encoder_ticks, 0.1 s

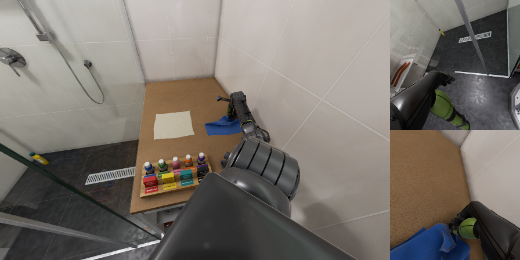R joints 2 51 42 58 22 -66 20, 282 -793 838, -3 5 -100, 35 -94 -5, 0, tips 15 41 126, 21 50 125, 4 48 126, -13 47 121, -28 49 109. L joints -30 42 -3 120 22 -58 26, 280 320 724, -17 1 -99, -99 0 17, 96, tips 15 12 123, 21 -106 124, 4 -106 125, -13 -107 122, -28 -104 102. Torso joints 444. Base. Head -55 45. Camera 66 -68 1416, 41 -58 -71, -82 -57 0
2070,2630,2530,2713,2299,1297,2278,0,15,41,126,21,50,125,4,48,126,-13,47,121,-28,49,109,1706,2527,2019,3418,2304,1390,2341,96,15,12,123,21,-106,124,4,-106,125,-13,-107,122,-28,-104,102,444,0,0,2048,1423,2560

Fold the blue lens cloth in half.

2069,2630,2531,2716,2299,1295,2278,0,17,65,116,20,37,119,5,41,122,-13,48,121,-28,49,109,1706,2527,2019,3418,2304,1390,2341,96,15,12,123,21,-106,124,4,-106,125,-13,-107,122,-28,-104,102,444,0,0,2048,1423,2560
